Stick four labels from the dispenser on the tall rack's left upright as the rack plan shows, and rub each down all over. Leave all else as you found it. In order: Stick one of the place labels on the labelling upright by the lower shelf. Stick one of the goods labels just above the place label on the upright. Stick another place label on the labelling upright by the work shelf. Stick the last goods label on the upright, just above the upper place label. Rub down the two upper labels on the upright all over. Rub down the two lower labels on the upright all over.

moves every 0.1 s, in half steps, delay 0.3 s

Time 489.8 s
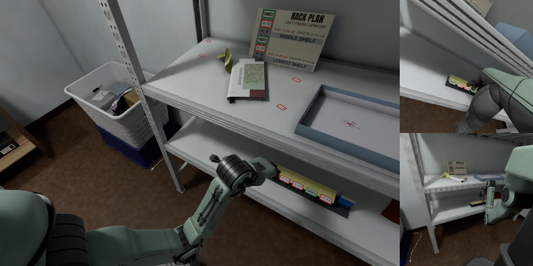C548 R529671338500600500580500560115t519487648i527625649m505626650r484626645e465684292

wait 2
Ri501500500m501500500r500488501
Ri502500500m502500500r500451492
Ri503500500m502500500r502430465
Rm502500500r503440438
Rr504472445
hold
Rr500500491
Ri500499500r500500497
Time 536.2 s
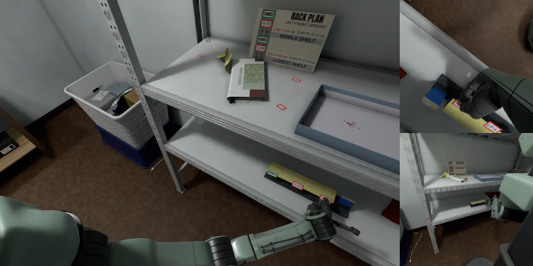C548 R608724338557526578485597479000t520547648i531562650m508563650r487549574e493685283

R482492476500500500500
Rr500501497
hold
hold
hold
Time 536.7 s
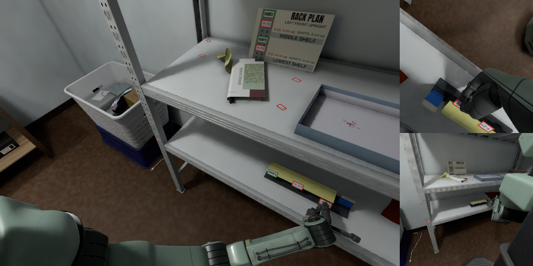C548 R604721331557526578485597479000t520547648i531562650m508563650r487550570e489690280

R483496505507498497500
R463496511514498491500
R439496520521496486500
R423494529526492481500
R416492532529490479500
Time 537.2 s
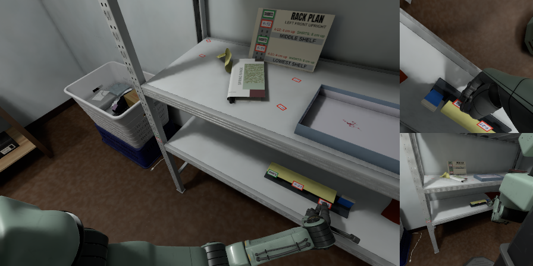C548 R602721332556524579486597481000t520547648i531562650m508563650r487551568e487691280

R415490536531488478500
R413486540531490478500
R413486540531492478500
R410484543531492476500
R409480545531494476500
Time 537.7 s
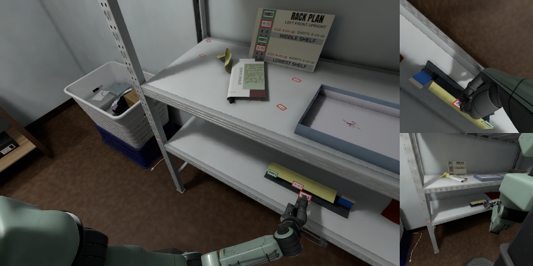C548 R582718340552495585503600504000t520547648i531562650m508563650r487551568e465706276

R409478549529498477500
R408478551526502481500
R408476551526502483500
R410474551524504484500
R410474551521504488500
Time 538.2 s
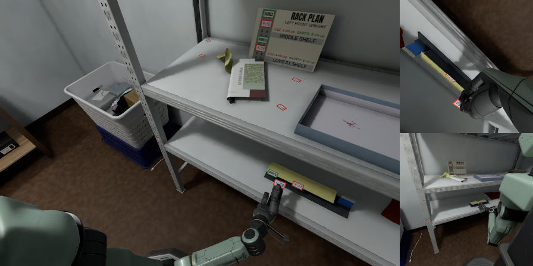C548 R558711352544462581523592531000t520547648i531562650m508563650r487551568e440715273

R408472553520504490500
R408470551518504491500
R411470547516502493500
R418470541515502495500
R427472536513502495500
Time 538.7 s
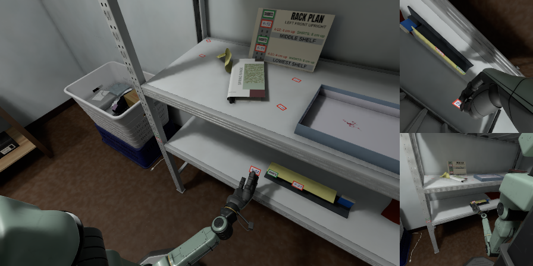C548 R533703365541441569536580547000t520547648i531562650m508563650r487551568e422717268

R434472534511500494500
R436472532509500496500
R444474527509500496500
R452474525507500497500
R452474525507500497500
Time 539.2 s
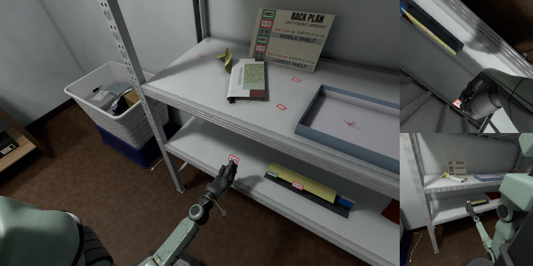C548 R511694376540430560541571556000t520547648i531562650m508563650r487551568e417717262

R439466531509500498500
R425460538509502496500
R418456543509502496500
R414454544511502496500
R414452544511502498500
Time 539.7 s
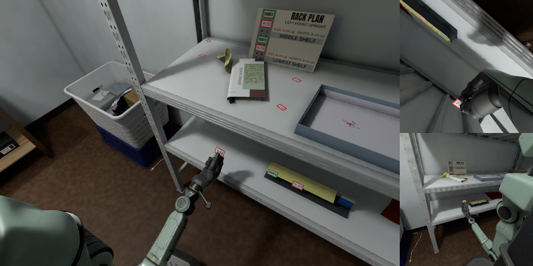C548 R496687383538425554544566561000t520547648i531562650m508563650r487551568e417717261

R414452544509502498500
R414452542506502499500
R414452542504502501500
R416450542502502500500
R416448540502502500500
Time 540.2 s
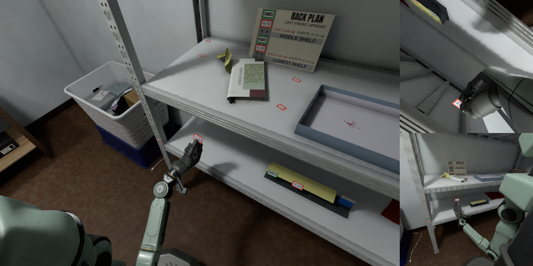C548 R473675395538419545547559565000t520547648i531562650m508563650r487551568e421717268

R417444538500502502500
R417442538497502504500
R417440536495500505500
R419438537493498507500
R423436538491498506500
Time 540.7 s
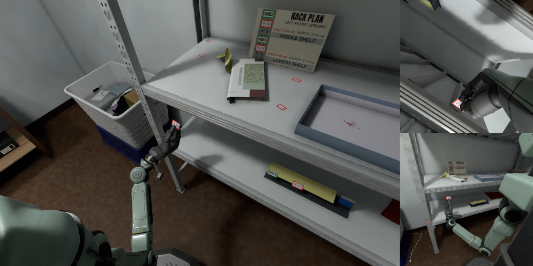C548 R449661406541419543548559565000t520547648i531562650m508563650r487551568e419715284

R425436540489498504500
R426438542487496505500
R426436544487494505500
R429436549485494505500
R432436554485494505500
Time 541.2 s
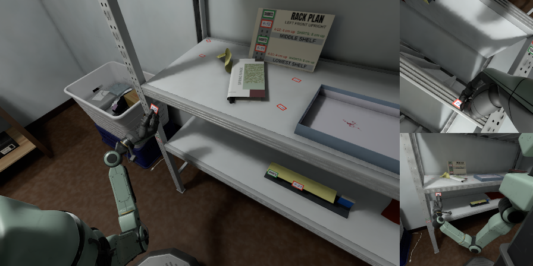C548 R427644417545425549544566560000t520547648i531562650m508563650r487551568e408709303

R436438556484494507500
R442442558486494507500
R458452549489494506500
R473468535491496502500
R486484518496498501500
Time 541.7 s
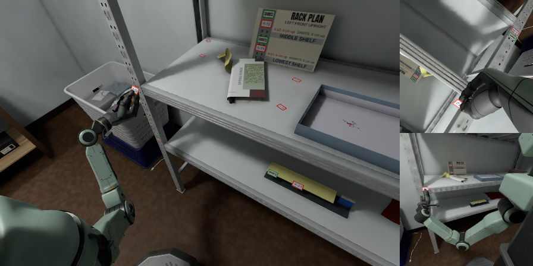C548 R408627431546436561537577552000t520547648i531562650m508563650r487551568e394695324

hold
hold
hold
hold
R502500502
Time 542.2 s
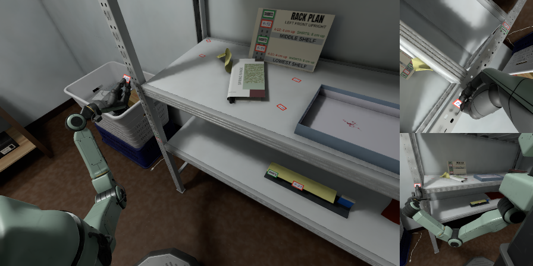C548 R401620440547441566534581548000t520547648i531562650m508563650r487551568e388686333

R508502512
R515502519
R515500519498500502500
R511500516495500503500
R508500512495500503500
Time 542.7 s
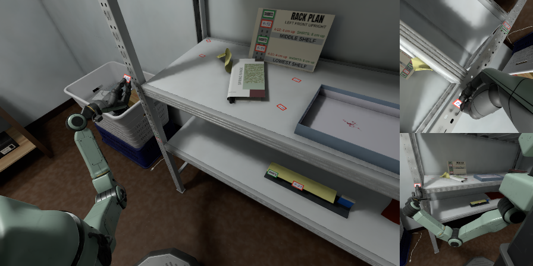C548 R402620441547441566534581548000t520547648i531562650m508563650r487551568e389686333

R505498507493500505500
R504494503486500509500
R502492500479500514500
R502492500476500518500
R502492500476500518500
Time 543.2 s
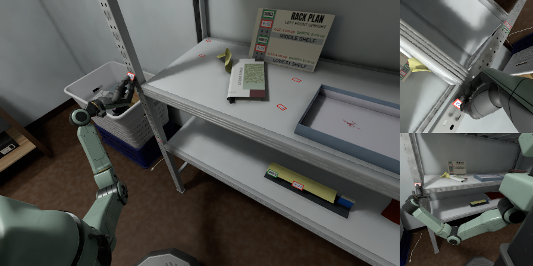C548 R404620445548445568531584545000t520547649i531562650m508562650r487551568e390683336

R502496502485500511500
R502498502t502510497r500501499
hold
hold
R502500502491500506500
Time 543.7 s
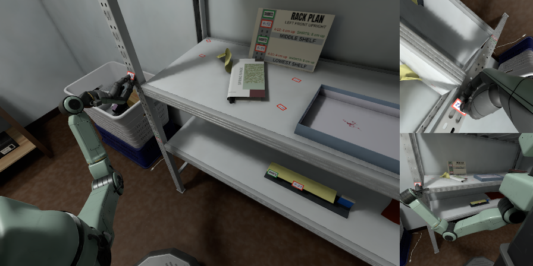C548 R404620445554465577520594529000t520547649i531562650m508563650r487551568e387675343

R504498503482500511500t501507498i499496499m500497499
R504496503481500513500t500502499i499498499m500499499
R504494503485502511500t500499500i500499500m500500499
R504496503485502511500i500500499m500500499
R504502503484500509500t500499500
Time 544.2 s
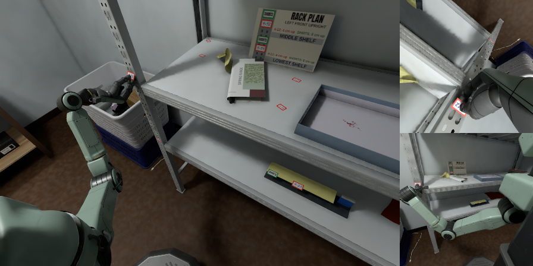C548 R404620445555473579516596522000t520547649i532564651m508564650r487552567e387671345

R504504503482500498500t500499500i500502500m500502500r500499501
R502502502484500489500t500499500i500505500m500503500r500498506
R500502502489500492500m500503500r500498507
Rt500501500i500505500
hold
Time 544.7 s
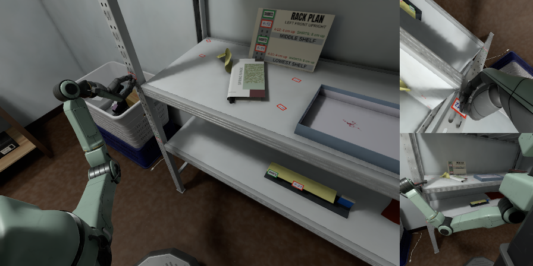C548 R405620446557488581510599508000t520545649i531563650m508565650r487552567e386663350

Ri500504501
hold
hold
Ri500502501
hold
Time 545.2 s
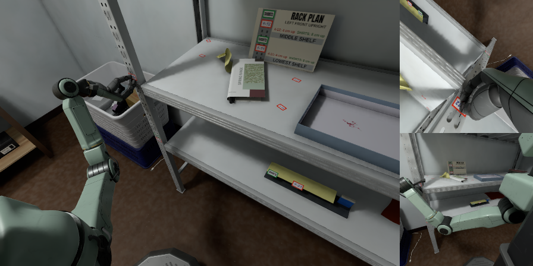C548 R405621446556490582513599503003t520545649i531568649m508567650r487550574e386662351

R502500500495500493500
R504500503492500488500
R504500503489502494500
R504498503487502504500
R503496505486502509500i501501501
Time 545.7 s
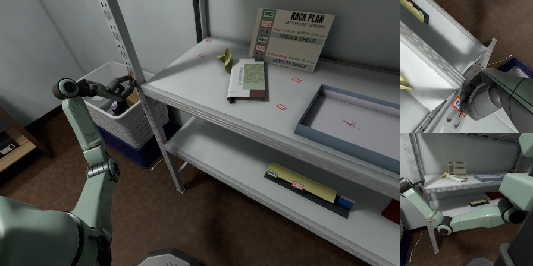C548 R405621446556490582515599502004t520545649i531568650m508568650r487550574e386662351

R503496505486502509500
R504498503491502506500
hold
Ri500499499
hold
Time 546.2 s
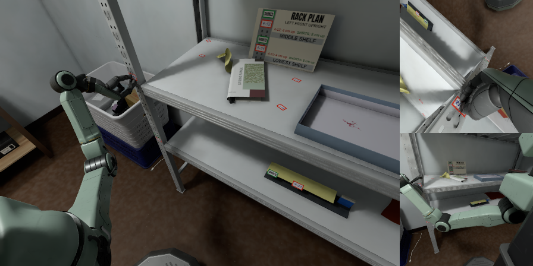C548 R405620446558501582513599490004t520545649i531569651m508568650r487550574e385656354

Rt500499500m500501500
R502502500498500502500t500495500i500504500m500504500r500499501
R499504496t500493500r500499503
R489508482498500502500t501493500i499503500m500503500r500499504
R480510467498500502500t501497500r500500504
R485514462504502499500t500501500
R501520464513504496500
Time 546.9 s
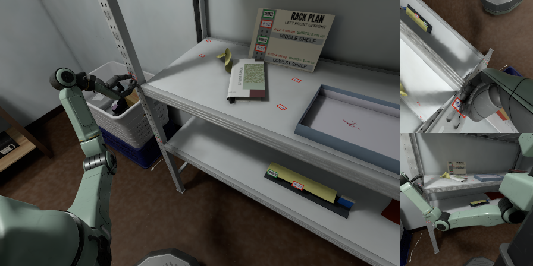C548 R405621446558504581512598487010t519541649i531571650m508571650r487549575e385655354

R516534460520506492500
R528546451527506487500
R537556448529506486500
R542560451529508486500
R547564458530508484500
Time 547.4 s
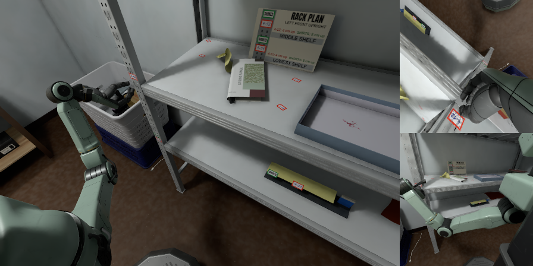C548 R404626436560496580514599495013t519540649i530572650m508572650r487549579e384667347

R550566465528506483500
R553568468526506483500
R560572467526504485500
R564574468527502485500
R566574466527502485500
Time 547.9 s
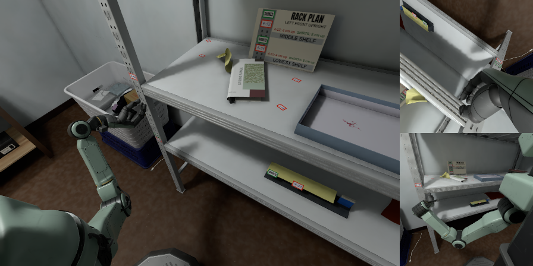C548 R416641423561466572528594520013t519540649i530572650m508572650r487549579e394694325

R570574465525502487500
R573570464522500490500
R575568462520498490500
R575564462518498489500
R577564462516496491500
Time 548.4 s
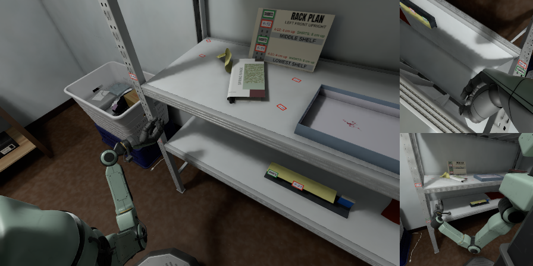C548 R433660413556441558542581542013t519540649i530572650m508572650r487549579e410711300

R577562462513492495500
R579562463509490494500
R580560465505490495500
R584558468501488496500
R586556470496488497500
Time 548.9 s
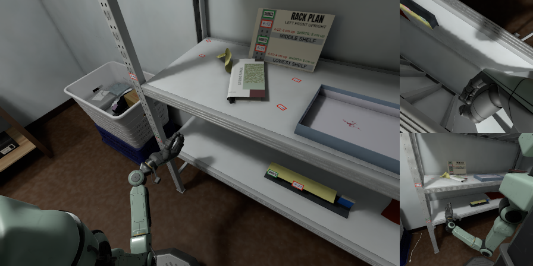C548 R454677403548427549546569557013t519540649i530572650m508572650r487549579e420716278

R586552470492488500500
R585546472489488502500
R585542472488488500500
R577534475486490499500
R566528477487492502500
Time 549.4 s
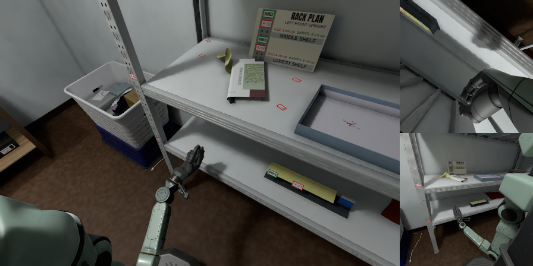C548 R477692394540426554541567562013t519540649i530572650m508572650r487549579e420717263

R551520480491492502500
R538518485491494502500
R533514486491496502500
R533512486491498502500
R545514480487494504500
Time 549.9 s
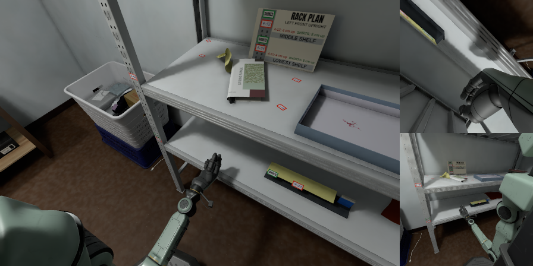C548 R496701388534432565535574558013t519540649i530572650m508572650r487549579e418717262

R565520470483490505500
R579522463478490508500
R581520461473492513500
R578520465468494516500
R571520471470498518500
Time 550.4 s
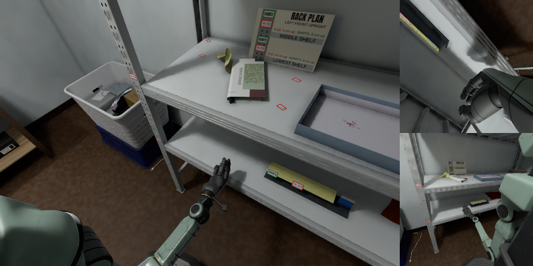C548 R508706383531441575529581551013t519540649i530572650m508572650r487549579e418717264

R566520477469504520500
R561518480469510520500
R560516484471512521500
R558518487472514519500
R556518487472516519500
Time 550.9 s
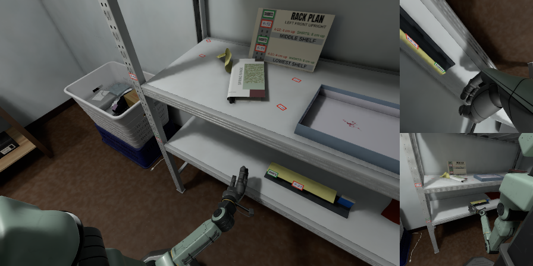C548 R529713374534469589514595528013t519540649i530572650m508572650r487549579e429716272

R553518488472518517500
R551518490472518517500
R549520491470516516500
R542520492471512514500
R531518496477508512500
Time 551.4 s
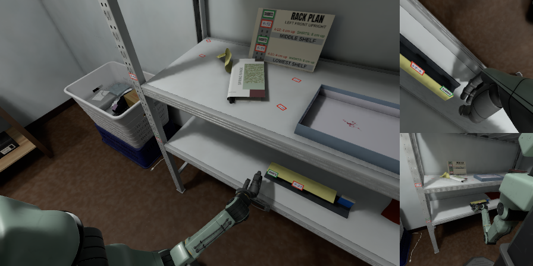C548 R545719370549500587498600501013t519540649i530572650m508572650r487549579e443714280

R519512498484506507500
hold
R502500500498500502500
R500500500
hold
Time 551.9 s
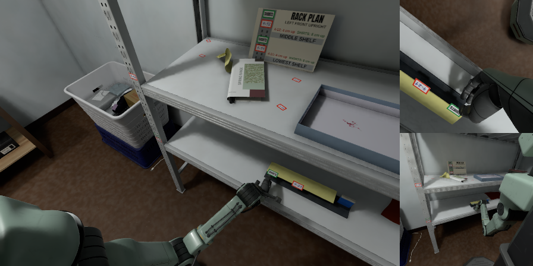C548 R556725368556525579486597479013t519540649i530572650m508572650r487549579e455709289

R502500502
R510500512
R516500522
R518498524
R513500519
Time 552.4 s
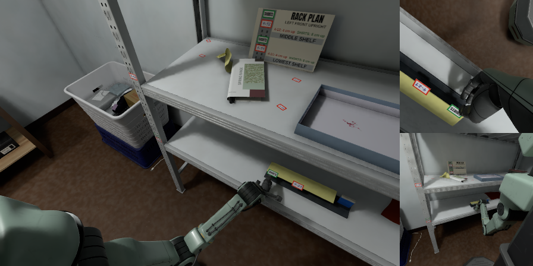C548 R556726368556526578485596478013t519540649i530572650m508572650r487549579e456708289

R508500512
R505500507502500500500
hold
hold
Rt500501500i500499500m500499500
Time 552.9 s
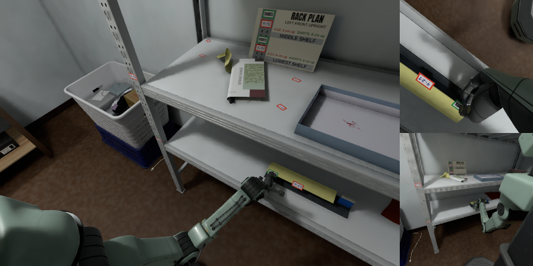C548 R560726373556526578485596478013t519540649i530572650m508572650r487549579e460706293

Rt500504500i500496500m500495500
Rt500505500i500495500
Ri500495500m500495500
Rt500504500i500495500m500495500
Rt500504500i500495500m500495500
Rt500504500i500496500
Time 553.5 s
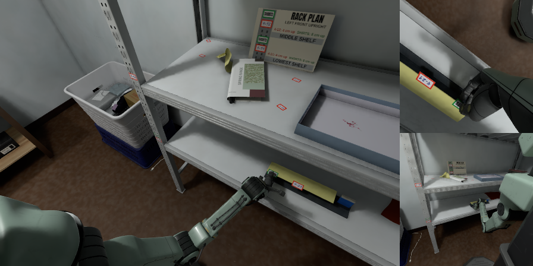C548 R560726373556526579485597479005t520544649i530568650m508568650r487549579e460706293

Rt500501499i500499499m500499499
Rt500505498i500498499m500498498r500500499
R500496500t501507497i499497498m500497497r500500496
R498494498m500497499
R496492497r500500496
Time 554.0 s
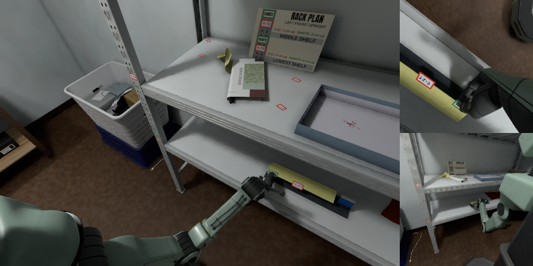C548 R560726373556526579485597479000t520546649i531563650m508564650r487549579e460706293

R495492495r500500497
R492490488r500500497
R487490481m499497498r500501497
R482488476
R479488471r500501497
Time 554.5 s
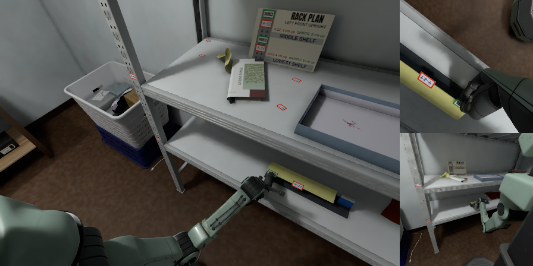C548 R559724372556526579485597479000t520547648i530563649m508563650r487549574e459706292

R486492479
Rr500501497
hold
hold
R489498504507498497500
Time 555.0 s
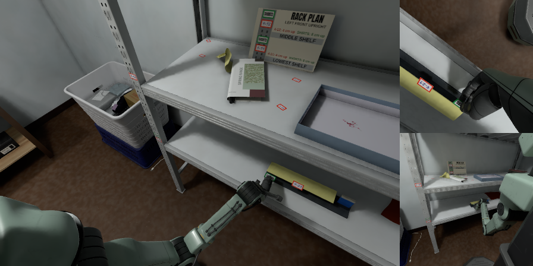C548 R555721366556526579485597479000t520547648i530563649m508563649r487550570e456708289

R476496505514496493500
R462494509523492488500
R450490514529488486500
R444488517532486484500
R440486516530484482500
